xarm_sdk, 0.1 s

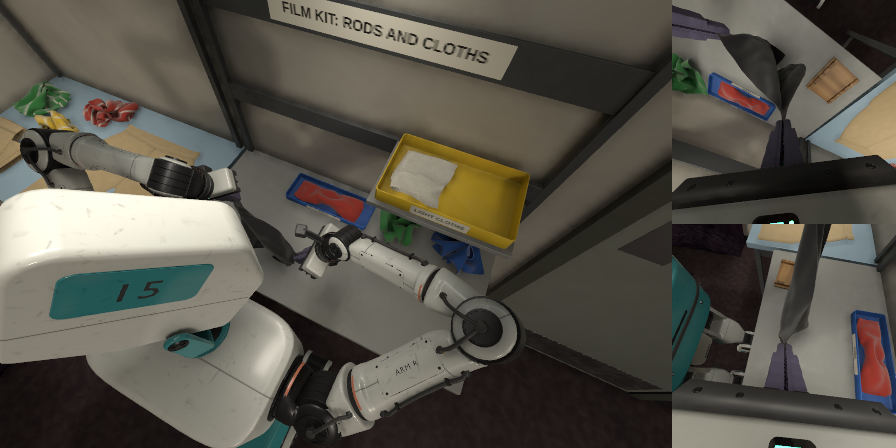R 335 -17 185, 0 54 -84, 100 0 0, 2. L 367 175 329, 45 12 -88, -58 79 -19, 2. Base. Camera 77 -259 973, 44 22 -87, 43 -90 -1
right.set_servo_cartesian([335.5, -16.9, 185.3, -179.7, -32.8, 89.7])
right.set_gripper_position(13)
left.set_servo_cartesian([366.8, 174.8, 329.0, -167.7, 25.4, -138.1])
left.set_gripper_position(13)
base.move(0.0, 0.0, 0.0)

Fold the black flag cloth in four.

right.set_servo_cartesian([331.9, -26.4, 200.8, -179.7, -28.7, 89.7])
right.set_gripper_position(1)
left.set_servo_cartesian([360.0, 179.7, 324.3, -168.5, 22.3, -130.4])
left.set_gripper_position(0)
base.move(-0.1, 0.0, 0.0)
